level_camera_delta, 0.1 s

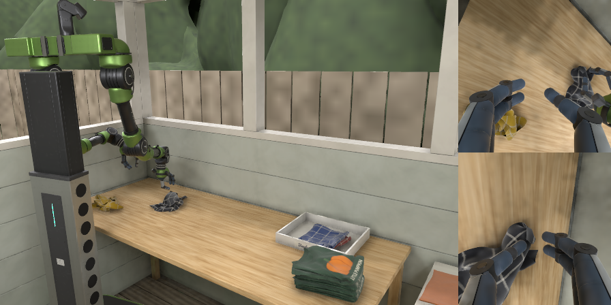R -388 775 2246, 26 85 46, 42 -53 73, 24, tips 0 -21 146, 12 20 147, -12 20 147. L -621 657 2295, 25 97 5, 95 -23 -22, 30, tips 0 24 145, 12 -23 147, -12 -23 146. Base. Camera 1659, -1 25 97, 100 2 0

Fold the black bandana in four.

R500510501499499500501t500500500i500500500m500500500 L500500500500500500501t500500500i500499500m500500500 B500500500
